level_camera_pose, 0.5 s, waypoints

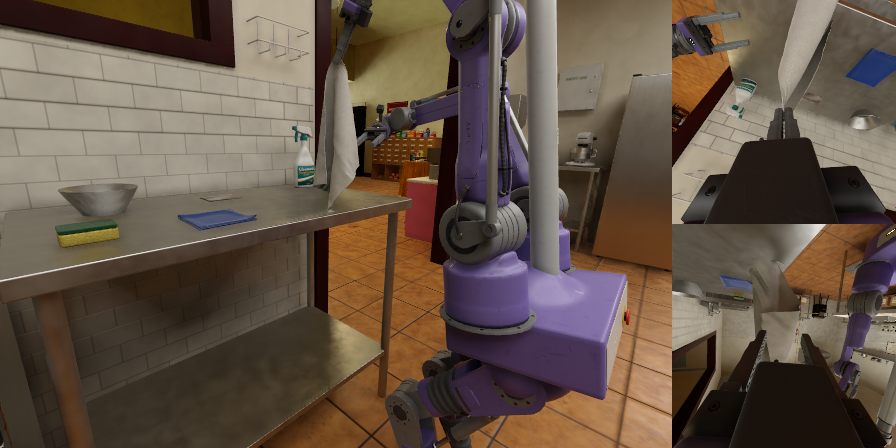R 99 3 1102, -42 31 -85, 90 0 -44, 50. L 2 -223 954, -34 82 47, -46 29 -84, 2. Camera 1102, 0 25 97, 100 -2 0
R525501526458531415590500456050 L501444489466582547454529416002

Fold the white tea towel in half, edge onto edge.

R525501525 L501445488459581542447517417000
